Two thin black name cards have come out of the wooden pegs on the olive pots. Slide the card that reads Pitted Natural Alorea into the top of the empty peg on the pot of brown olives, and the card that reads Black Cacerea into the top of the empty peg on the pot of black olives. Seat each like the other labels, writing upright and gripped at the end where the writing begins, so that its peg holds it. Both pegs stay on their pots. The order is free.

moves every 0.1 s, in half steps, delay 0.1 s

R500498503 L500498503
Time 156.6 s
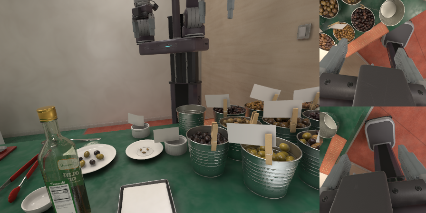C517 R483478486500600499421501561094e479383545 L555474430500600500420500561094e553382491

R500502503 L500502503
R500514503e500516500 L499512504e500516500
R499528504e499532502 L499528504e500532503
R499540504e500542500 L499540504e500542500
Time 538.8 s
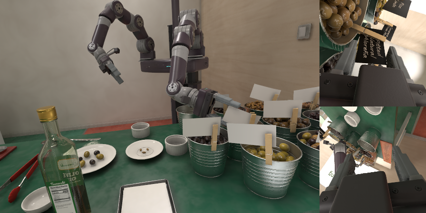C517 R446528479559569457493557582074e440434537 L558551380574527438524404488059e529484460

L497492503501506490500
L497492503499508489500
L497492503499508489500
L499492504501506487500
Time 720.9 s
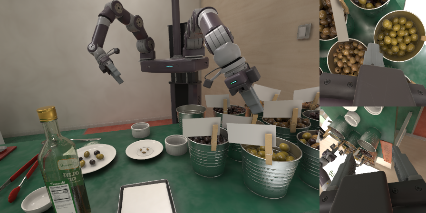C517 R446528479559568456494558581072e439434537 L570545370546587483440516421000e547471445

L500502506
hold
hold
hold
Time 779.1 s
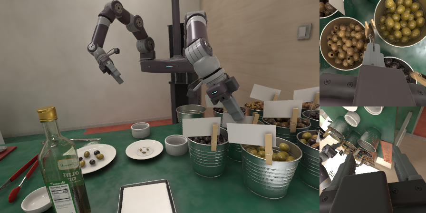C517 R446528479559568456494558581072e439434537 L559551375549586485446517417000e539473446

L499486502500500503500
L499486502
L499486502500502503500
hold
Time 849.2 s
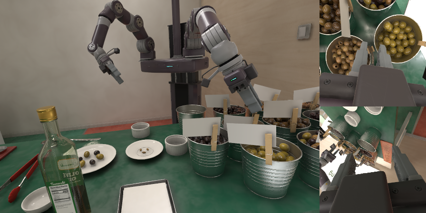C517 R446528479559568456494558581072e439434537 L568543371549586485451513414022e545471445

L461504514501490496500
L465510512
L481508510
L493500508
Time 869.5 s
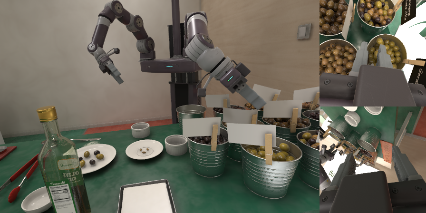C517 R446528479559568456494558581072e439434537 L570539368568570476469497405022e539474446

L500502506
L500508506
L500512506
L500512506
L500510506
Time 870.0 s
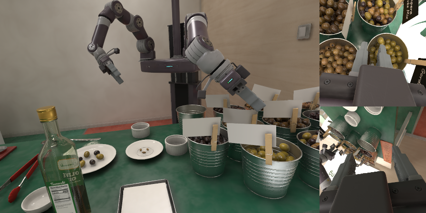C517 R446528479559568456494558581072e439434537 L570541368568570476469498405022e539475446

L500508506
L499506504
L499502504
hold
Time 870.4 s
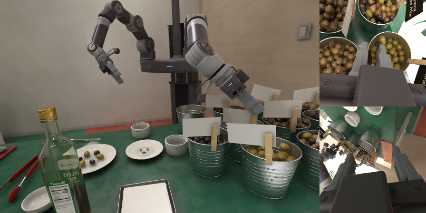C517 R446528479559568456494558581072e439434537 L570544369568570476469498405022e539476446

hold
hold
hold
hold
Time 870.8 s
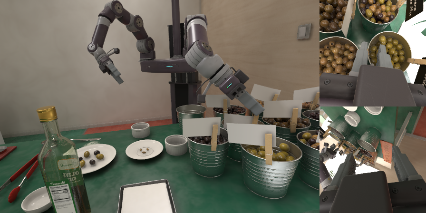C517 R446528479559568456494558581072e439434537 L570544369568570476469498405022e539476446

L497492503
L493486505502502501500
L488488508506506505500
L482496514511510509500
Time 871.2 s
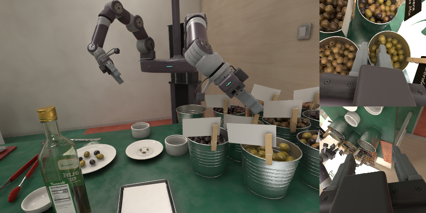C517 R446528479559568456494558581072e439434537 L569542369567570476468498405022e539475446

L477500520514516512500
L473502524515520516500
L473502524517520517500
L476504521517518515500
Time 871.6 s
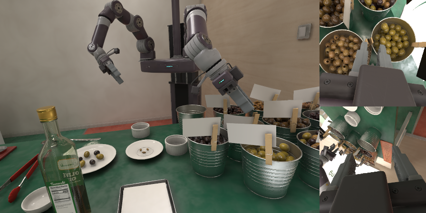C517 R446528479559568456494558581072e439434537 L563543372557579476456504410022e539467447

L483510517512514511500
L488516514508510509500
L496518510
L499520507
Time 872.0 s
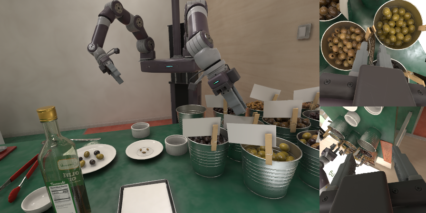C517 R446528479559568456494558581072e439434537 L560546375548585477447507415022e540463448

L500520506
L500516503500500500500
L500514503
L500514506
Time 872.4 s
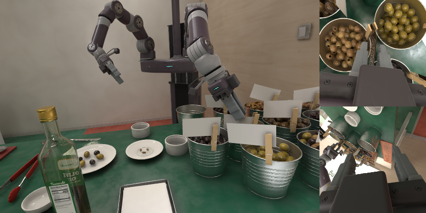C517 R446528479559568456494558581072e439434537 L560551376548585478447507415022e540466448

hold
L500500503
hold
hold
hold
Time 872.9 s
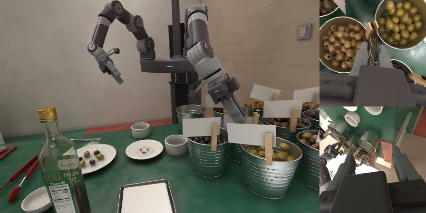C517 R446528479559568456494558581072e439434537 L560553376548585478447507415022e540467448

L499496502503500500500
L499498502504498498500
L498498499507496498500
L498498499508496497500
L498498499508496497500
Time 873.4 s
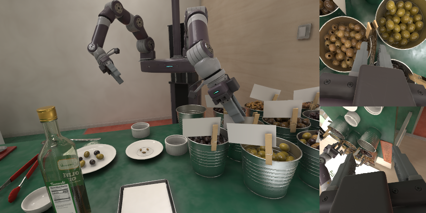C517 R446528479559568456494558581072e439434537 L560552375549585481448511415022e540470447

L500498500508496497500
L499498502507496498500
L499498502504498498500
hold
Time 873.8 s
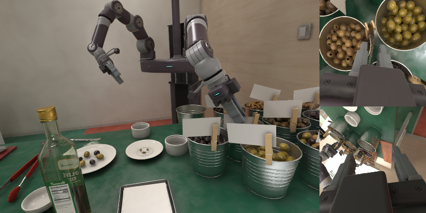C517 R446528479559568456494558581072e439434537 L560553375551585488451517414022e539477445

hold
hold
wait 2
L500496506
hold
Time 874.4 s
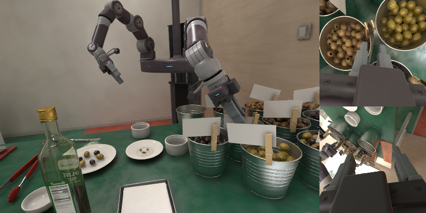C517 R446528479559568456494558581072e439434537 L560553375551585489452518414022e539479445

L502496504
hold
L502498504501500498478
hold
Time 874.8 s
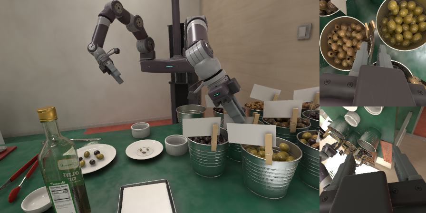C517 R446528479559568456494558581072e439434537 L560553375551585489452518414022e539478445

L499496504
hold
hold
hold
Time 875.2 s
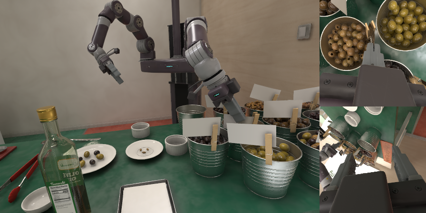C517 R446528479559568456494558581072e439434537 L560553375552585489452519415000e539478445

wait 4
L502494504500502503500
L502492504499502504500
L502490504499502507500
L502490504499502507500
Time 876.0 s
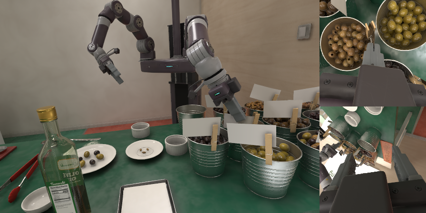C517 R446528479559568456494558581072e439434537 L560552375550586488450518415000e540476445

L502492504
hold
hold
hold
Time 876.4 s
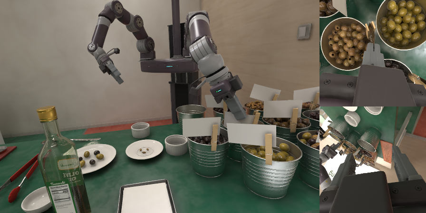C517 R446528479559568456494558581072e439434537 L560551375548587487449516415000e541474445

hold
L500496506499504502500
L500496506500508503500
hold
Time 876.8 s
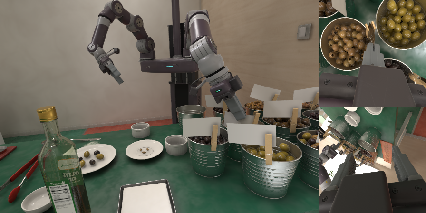C517 R446528479559568456494558581072e439434537 L560551375547587486447515416000e541472446

L502496504500502500500
hold
hold
L499498504
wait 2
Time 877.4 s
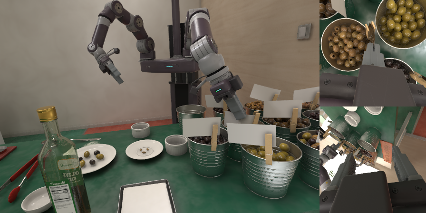C517 R446528479559568456494558581072e439434537 L561551375546588486446515417000e541471446

hold
L502496504500504500500
L502496504499506502500
L500496506499504502500
L499496504500502500500
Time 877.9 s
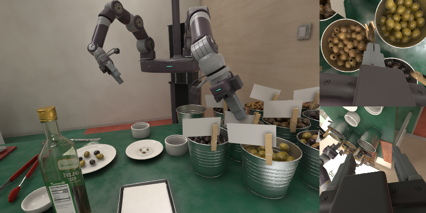C517 R446528479559568456494558581072e439434537 L561551375545588484443514419000e542469446

L500496503
hold
hold
L500494503
L500492503
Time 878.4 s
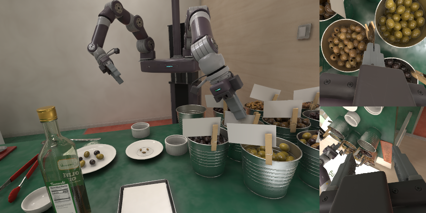C517 R446528479559568456494558581072e439434537 L561551376545588484443515419000e542469446

L500492503
hold
hold
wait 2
L500498503500498500500
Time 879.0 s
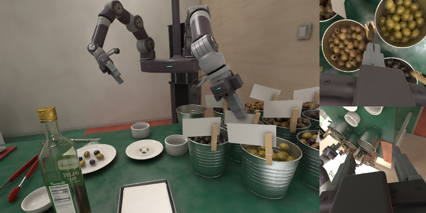C517 R446528479559568456494558581072e439434537 L561550375545588484443515419000e542468446

L499498502500496500500
hold
hold
hold
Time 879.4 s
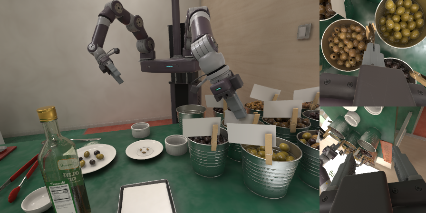C517 R446528479559568456494558581072e439434537 L561550375545588485444515418000e541470446

hold
hold
hold
L500494503
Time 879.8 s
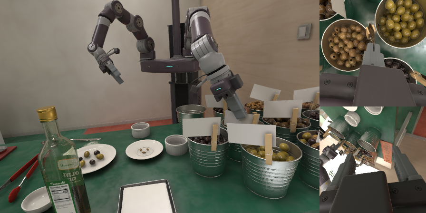C517 R446528479559568456494558581072e439434537 L561550375545588485444515418000e541470446

L500492503
L500492503
hold
hold
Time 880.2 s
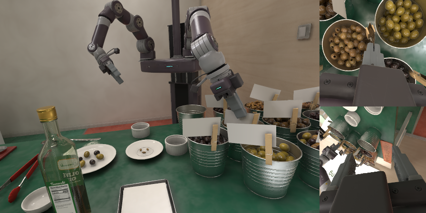C517 R446528479559568456494558581072e439434537 L561550375545588485444515418000e541469446

hold
hold
hold
L500494503
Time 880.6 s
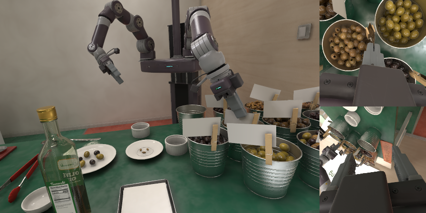C517 R446528479559568456494558581072e439434537 L561550375546588485444515418000e542469446

L499492502
hold
L500496503
hold
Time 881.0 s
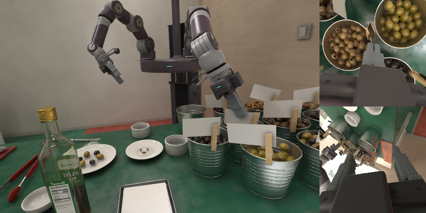C517 R446528479559568456494558581072e439434537 L561549375546588485444515418000e541469446

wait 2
L500494503
L500492503
L500492503
hold
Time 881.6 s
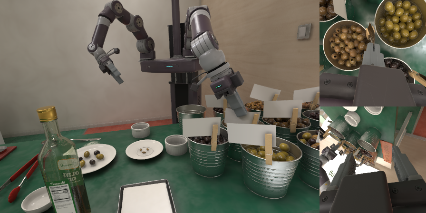C517 R446528479559568456494558581072e439434537 L561548375546588485444515418000e542469446

hold
hold
hold
L499498504500504500500
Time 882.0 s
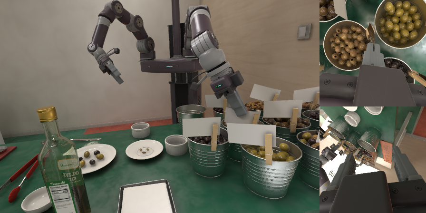C517 R446528479559568456494558581072e439434537 L561548375545588485444515418000e542468446

L499498504500506500500
L499496504500504500500
hold
hold
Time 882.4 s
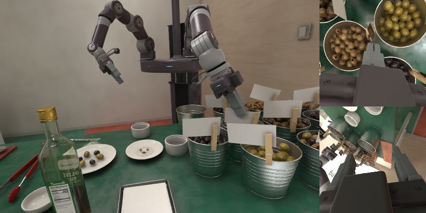C517 R446528479559568456494558581072e439434537 L561548375545588484442515420000e542467447

hold
hold
L500498503499502502500
L502498504499504502500
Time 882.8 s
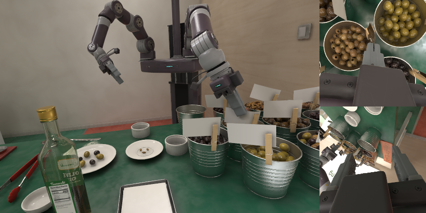C517 R446528479559568456494558581072e439434537 L561548375545588484442515420000e542467447

L503496505500506500500
L500496506500506500500
hold
hold
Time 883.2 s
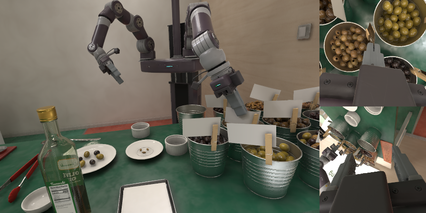C517 R446528479559568456494558581072e439434537 L561548375544588482439514422000e542465447

hold
hold
hold
L500496503500496500500
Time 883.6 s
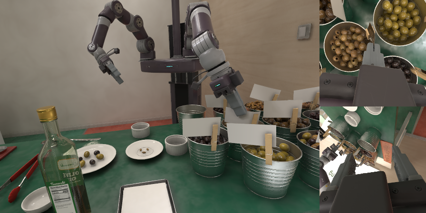C517 R446528479559568456494558581072e439434537 L561548375544588481439514422000e542465447

L500496500500494500500
hold
hold
hold
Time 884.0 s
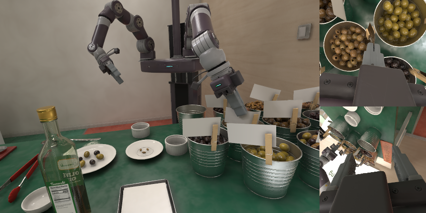C517 R446528479559568456494558581072e439434537 L561548375544588483441514421000e542467447

hold
hold
hold
L500498503498496499500
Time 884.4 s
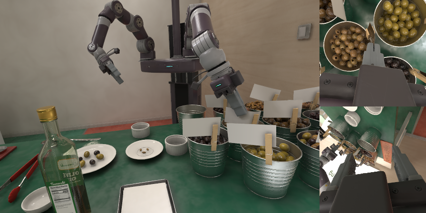C517 R446528479559568456494558581072e439434537 L561548375544588483441514421000e542466447

L499498502500494497500
hold
L499498504500498500500
hold
